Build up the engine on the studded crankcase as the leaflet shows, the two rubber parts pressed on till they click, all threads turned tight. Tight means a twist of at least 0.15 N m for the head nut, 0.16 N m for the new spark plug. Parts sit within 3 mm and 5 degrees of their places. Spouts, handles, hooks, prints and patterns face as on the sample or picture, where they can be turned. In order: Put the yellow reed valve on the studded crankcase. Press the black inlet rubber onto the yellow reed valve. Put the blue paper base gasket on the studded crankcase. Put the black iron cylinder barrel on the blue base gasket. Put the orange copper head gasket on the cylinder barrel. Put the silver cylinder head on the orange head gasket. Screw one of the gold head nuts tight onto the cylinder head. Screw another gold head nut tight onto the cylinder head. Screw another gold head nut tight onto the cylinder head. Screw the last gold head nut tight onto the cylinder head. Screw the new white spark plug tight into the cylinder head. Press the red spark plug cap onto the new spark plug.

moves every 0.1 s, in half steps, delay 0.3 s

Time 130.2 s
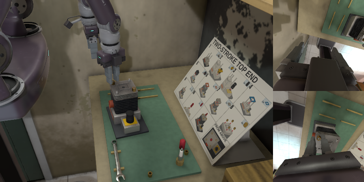C535 R480628445500600500579500562021e456516412 L454620487500600500528500404094e436496475

R573494432498394501500
R577506430500388500500
R578510428499388498503
R578514428499390498500
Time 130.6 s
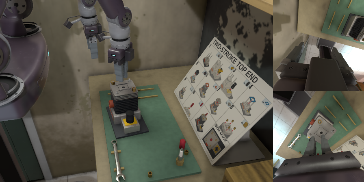C535 R491621435501600501535499594021e459510405 L454620486500600500528500404094e436496475

R576520428497390499500
R576524428497388499500
R579528429499388498500
R579532429499388498500
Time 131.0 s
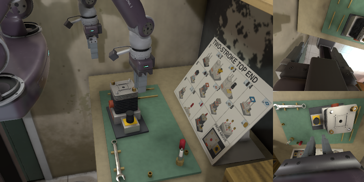C535 R508624421501600501456499590024e469513397 L454620486500600500528500404094e436496475

R576536428499390498500
R577542430499390498500
R575548431499392498500
R572558434499398498500
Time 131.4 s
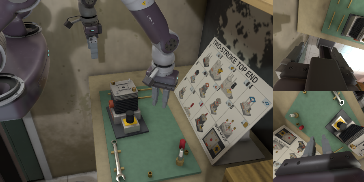C535 R525630406501600500404500529024e480520389 L454620486500600500528500404094e436496475

R564570440501408497500
R546582456501432497500
R528588473499456498500
R512574486498478496500
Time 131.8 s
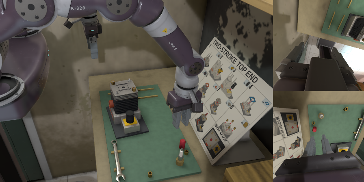C535 R541641392500600501411500455024e490534381 L454620486500600500528500404094e436496475

R503552497
R498532501
R496520502
R497510499
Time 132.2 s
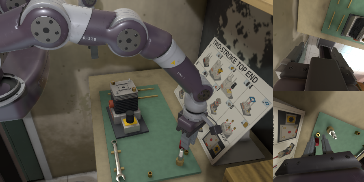C535 R547657387500600500427501432024e495553377 L454620486500600500528500404094e436496475

hold
hold
hold
hold
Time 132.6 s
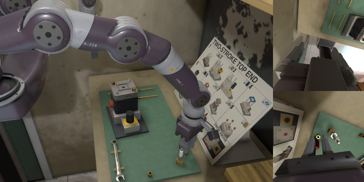C535 R547661387501600500427501432024e495557377 L454620486500600500529500404094e436496475

hold
R498498501
R499498503
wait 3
R497500499500514500500
R497504499500526500500
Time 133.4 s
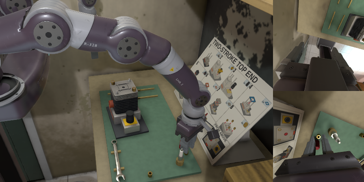C535 R547661388501600500427501432024e495558377 L454620486500600500528500404094e436496475

R497506499500534500500
R497506499500536500500
R497506499500538500500
R500508500500536500500
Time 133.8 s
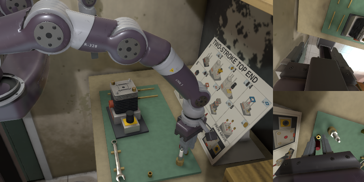C535 R547662387501600500419501442024e495558377 L454620486500600500528500404094e436496475

R500512500500524500500
R497516499
R497510499502502499500
R497502499502500499484
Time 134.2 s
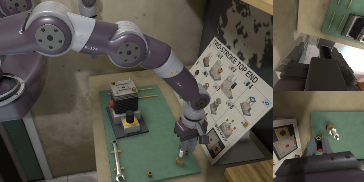C535 R547664388501600500406501465024e495560377 L454620486500600500528500404094e436496475

R497498499500500500500
hold
hold
R497494499
